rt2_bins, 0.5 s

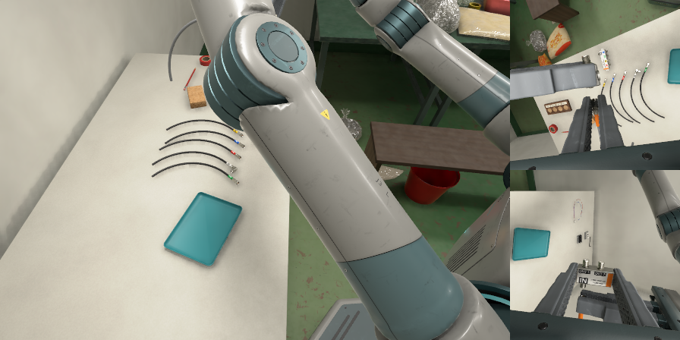R 668 -87 1292, -32 82 -47, -19 43 88, 54. L 715 -62 1282, 14 -31 -94, -38 86 -34, 11. Camera 239 440 1584, 43 -49 -76, -75 -66 0

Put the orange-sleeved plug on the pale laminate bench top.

0 125 164 75 92 127 102 167 113 198 80 138 129 108 255
